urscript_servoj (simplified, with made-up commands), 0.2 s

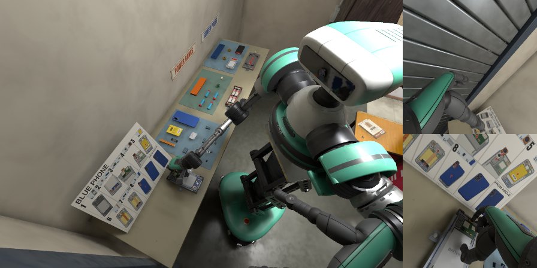R joints 28 8 -45 80 -7 -86 76, 498 -67 36, -6 5 -100, 82 -56 -8, 40, tips 15 9 115, 15 84 116, 7 44 74, -10 40 66, -21 39 60. L joints 82 111 -23 132 96 -68 109, 332 321 686, 73 -55 -40, -61 -79 -3, 96, tips 15 12 123, 21 -106 124, 4 -106 125, -13 -107 122, -28 -104 102. Torso joints 428. Base. Camera 431 342 1000, -8 -55 -83, -98 17 -2
right: servoj([0.4824, 0.1448, -0.7937, 1.3947, -0.1148, -1.5039, 1.3320])
right: rq_move(150)
right: set_thumb([0.015, 0.009, 0.115])
right: set_index([0.015, 0.084, 0.116])
right: set_middle([0.007, 0.044, 0.074])
right: set_ring([-0.010, 0.040, 0.066])
right: set_little([-0.021, 0.039, 0.060])
left: servoj([1.4391, 1.9317, -0.4057, 2.3054, 1.6700, -1.1915, 1.9097])
left: rq_move(0)
left: set_thumb([0.015, 0.012, 0.123])
left: set_index([0.021, -0.106, 0.124])
left: set_middle([0.004, -0.106, 0.125])
left: set_ring([-0.013, -0.107, 0.122])
left: set_little([-0.028, -0.104, 0.102])
set_torso([0.428])
set_base([0.000, 0.000, 0.0000])

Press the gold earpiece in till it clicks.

right: servoj([0.4740, 0.1388, -0.7983, 1.3570, -0.1210, -1.4688, 1.3420])
right: rq_move(148)
right: set_thumb([0.015, 0.008, 0.115])
right: set_ring([-0.010, 0.040, 0.065])
left: servoj([1.4317, 1.9256, -0.4033, 2.3029, 1.6638, -1.1919, 1.9117])
set_base([0.000, 0.000, -0.0002])
